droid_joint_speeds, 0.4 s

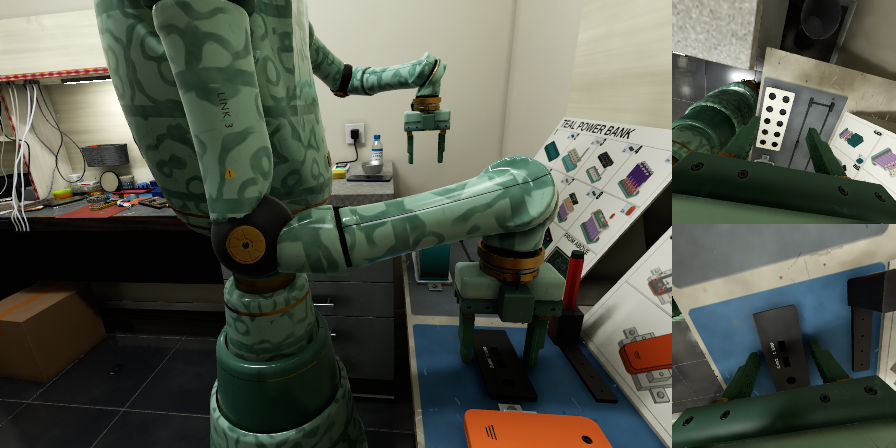R joints 4 9 -2 100 145 125 -123, 360 -273 16, 0 0 -100, 99 -12 0, 68. L joints 48 58 -59 115 103 -111 -11, 390 287 177, 0 0 -100, 99 -12 0, 64. Torso joints 430. Base. Camera 173 -648 338, -3 94 -33, 100 1 -6

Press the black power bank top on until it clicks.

[0.00, 0.01, -0.01, 0.01, 0.00, 0.02, 0.00, 0.62, 0.00, 0.00, 0.00, 0.00, 0.00, 0.00, 0.00, 0.42, 0.000, 0.000, 0.000, 0.000]
